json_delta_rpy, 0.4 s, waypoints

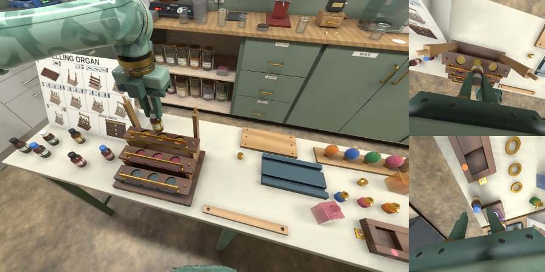R 120 -787 109, -6 -15 -99, 92 -39 0, 42. L 497 135 229, -1 0 -100, -23 -97 0, 19. Base. Head 0 50. Camera 172 -1 519, 64 0 -77, 0 -100 0

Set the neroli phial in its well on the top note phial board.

{"right": {"position": {"x": -1.9, "y": -5.4, "z": -3.6}, "rotation": {"roll": -0.3, "pitch": 0.1, "yaw": 0.0}}, "left": {"position": {"x": 0.1, "y": 0.3, "z": 0.0}, "grip": 0.00}, "base": {"forward": 0.0, "left": 0.1, "turn_left": 0.0}}
